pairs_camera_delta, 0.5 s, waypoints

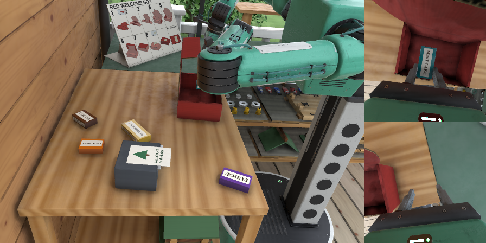R 95 -299 1367, -34 78 52, 0 -55 83, 60. L 114 -145 1122, -40 77 50, 0 -55 84, 39. Base. Camera 605, 8 -83 -55

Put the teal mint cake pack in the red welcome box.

R: position x=+0 y=+1 z=+0 rotation rx=-0.1 ry=+0.0 rz=+0.0 | L: position x=-41 y=+46 z=+76 rotation rx=+0.2 ry=-0.3 rz=+0.8 grip=-10 | base forward=+0 left=+0 turn_left=+0.0
